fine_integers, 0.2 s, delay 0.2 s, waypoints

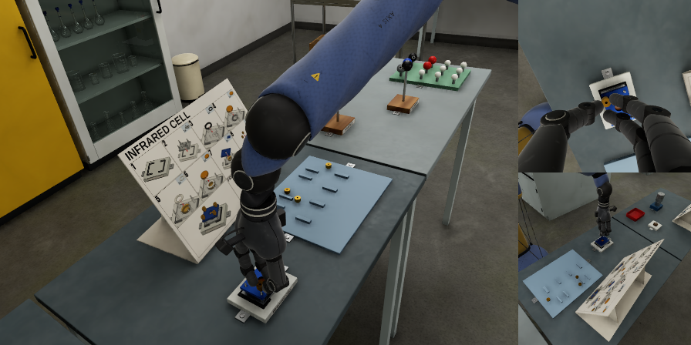R 797 285 69, 5 0 -100, 89 -46 5, 3, tips 0 -13 176, 15 17 178, -15 8 177. Camera 491 718 684, 46 -69 -57, -86 -49 -10
79679,28508,6900,26632,16145,680,336,0,-1326,17647,1517,1681,17825,-1517,837,17705

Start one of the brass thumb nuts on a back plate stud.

79717,28384,6432,26729,16168,725,0,0,-1091,17548,1517,1253,17727,-1517,852,17702
